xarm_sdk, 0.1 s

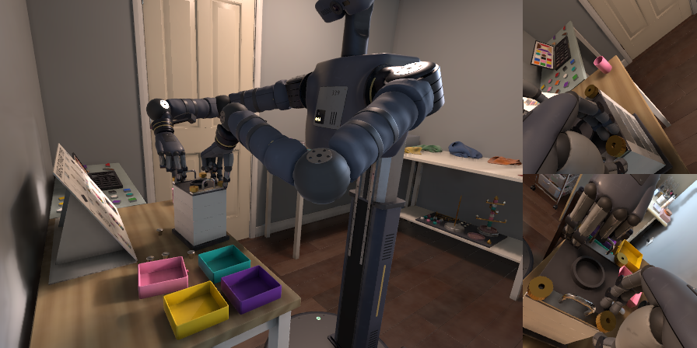R 519 -197 190, 0 1 -100, -16 99 1, 30, tips 15 24 124, 23 69 125, 7 69 126, -10 40 66, -21 39 60. L 406 -106 190, 0 0 -100, -16 99 -1, 30, tips 15 -24 124, 23 -69 126, 6 -70 125, -10 -40 66, -21 -39 60. Base. Camera 649 680 437, -41 -87 -26, -91 42 3
right.set_servo_cartesian([518.9, -197.2, 190.4, 179.6, -0.1, -170.8])
right.set_gripper_position(263)
right.move_thumb(14.7, 24.2, 123.8)
right.move_index(23.4, 68.9, 125.1)
right.move_middle(6.7, 68.8, 125.6)
right.move_ring(-9.9, 39.8, 66.1)
right.move_little(-21.4, 38.9, 59.7)
left.set_servo_cartesian([405.9, -105.7, 190.2, -179.7, 0.2, -170.8])
left.set_gripper_position(266)
left.move_thumb(15.4, -24.3, 124.2)
left.move_index(23.3, -69.1, 125.6)
left.move_middle(6.2, -69.6, 124.8)
left.move_ring(-9.7, -40.3, 66.1)
left.move_little(-21.2, -39.0, 59.7)
base.move(0.0, 0.0, 0.0)

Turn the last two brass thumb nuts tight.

right.set_servo_cartesian([519.4, -197.2, 190.4, 179.7, -0.1, -170.9])
right.set_gripper_position(216)
right.move_thumb(15.2, 27.1, 124.3)
right.move_index(24.2, 68.1, 125.0)
right.move_middle(6.7, 66.8, 125.1)
right.move_ring(-9.9, 39.9, 66.2)
right.move_little(-21.3, 38.8, 59.8)
left.set_servo_cartesian([406.1, -105.6, 190.2, -180.0, 0.2, -170.9])
left.set_gripper_position(209)
left.move_thumb(15.4, -27.8, 123.7)
left.move_index(23.3, -66.7, 124.6)
left.move_middle(6.2, -67.7, 124.8)
left.move_ring(-9.7, -40.4, 66.2)
left.move_little(-20.9, -39.1, 58.9)
base.move(0.1, 0.0, 0.0)
